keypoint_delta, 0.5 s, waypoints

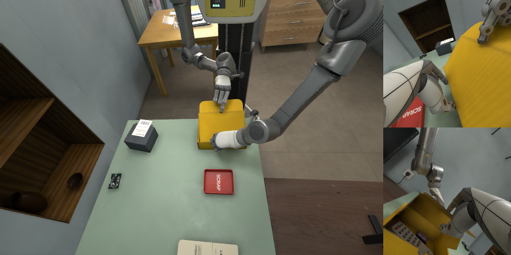R 52 562 518, -25 74 -62, -5 -65 -76, 15, tips 15 29 134, 16 74 135, 7 47 80, -11 44 71. L 39 654 394, -7 96 26, 100 8 -3, 31, tips 13 -18 134, 16 -84 136, 7 -47 80, -11 -44 71. Base. Camera 715, -11 79 60, 99 14 0

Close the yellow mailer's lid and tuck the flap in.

R500538498500498499500505506t500500500i500498500m500500501r500500500 L500500500496500500505501500t500499500i500500499m500500499r500500500 B500500500
